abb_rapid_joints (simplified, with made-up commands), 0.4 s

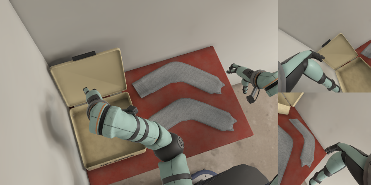R joints 49 85 -45 135 76 -84 95, 431 -268 979, 0 0 -100, 100 -2 0, 81, tips 13 -10 103, 18 89 104, 3 90 105. L joints 89 -9 48 99 33 -165 40, 550 243 1188, 0 0 -100, -100 0 0, 81, tips 13 10 103, 18 -89 104, 3 -90 105. Torso joints 257. Base. Camera 246 300 2106, 28 -19 -94, -53 -85 1
T_ROB_R: MoveAbsJ [49.2,85.1,-45.3,135.4,76.1,-84.1,94.5], v10, fine, tool0;
T_ROB_R: g_MoveTo 80.6;
T_ROB_R: Set_thumb [12.7,-10.4,103.3];
T_ROB_R: Set_index [17.8,89.1,104.3];
T_ROB_R: Set_middle [3.4,89.7,105.3];
T_ROB_L: MoveAbsJ [88.7,-9.3,48.1,99.2,33.3,-164.6,40.2], v10, fine, tool0;
T_ROB_L: g_MoveTo 80.6;
T_ROB_L: Set_thumb [12.8,10.3,103.3];
T_ROB_L: Set_index [17.8,-89.0,104.3];
T_ROB_L: Set_middle [3.4,-89.5,105.3];
Set_torso [256.6];
Set_base [0.0,0.0,0.0];

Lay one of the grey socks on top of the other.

T_ROB_R: MoveAbsJ [49.0,85.1,-45.3,135.1,76.0,-83.8,94.3], v20, fine, tool0;
T_ROB_R: Set_thumb [12.6,-10.3,103.3];
T_ROB_R: Set_index [17.8,89.0,104.3];
T_ROB_R: Set_middle [3.4,89.6,105.3];
T_ROB_L: MoveAbsJ [88.6,-9.3,47.9,99.1,33.3,-164.5,40.3], v20, fine, tool0;
